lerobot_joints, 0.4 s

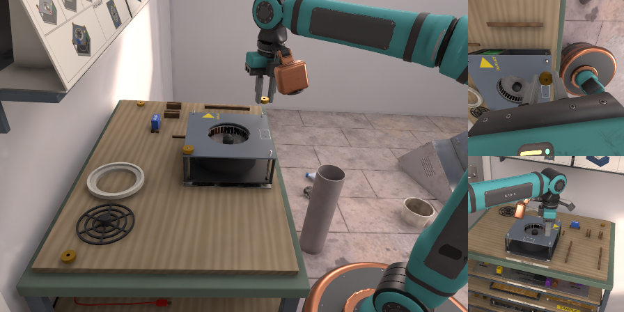R joints 33 -8 99 0 89 -143, 490 -278 175, -1 1 -100, -94 -35 0, 24. Camera 529 585 560, 3 -83 -56, -99 -8 7
{"j1.pos": 33.1, "j2.pos": -8.0, "j3.pos": 99.0, "j4.pos": 0.4, "j5.pos": 89.5, "j6.pos": -143.3, "grip.pos": 22}

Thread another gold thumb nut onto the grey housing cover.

{"j1.pos": 34.1, "j2.pos": -7.2, "j3.pos": 99.1, "j4.pos": -0.4, "j5.pos": 88.4, "j6.pos": -144.9, "grip.pos": 16}
